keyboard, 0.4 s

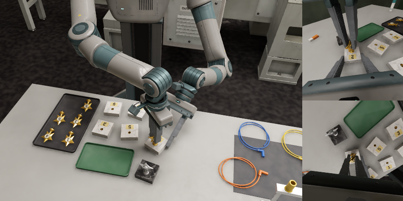R 18 783 590, 0 100 0, -49 0 87, 19. L 37 827 615, -48 62 -62, -79 0 61, 65. Camera 1696, 0 71 70, 100 0 0

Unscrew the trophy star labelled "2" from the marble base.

R> d1 s1 q49 x19 L> x10
